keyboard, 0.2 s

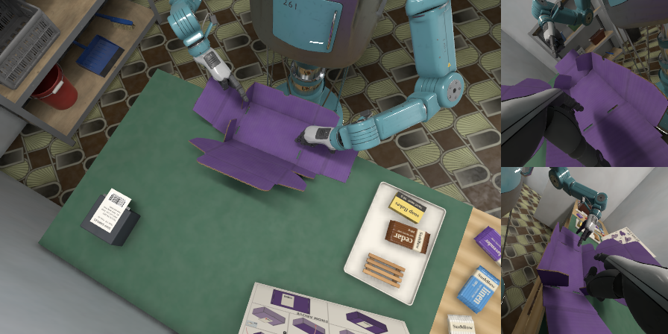R -150 869 549, 4 100 -5, 62 -6 -78, 0, tips 26 83 87, 27 144 96, 5 40 64. L 121 937 369, -2 100 1, 94 2 -34, 70, tips 15 12 123, 16 -101 125, 6 -44 75. Base. Camera 1847, -8 95 31, 100 8 0

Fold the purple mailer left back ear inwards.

R> d14 r17 s28 i2 e1 j2 L> d38 r5 s29 j2
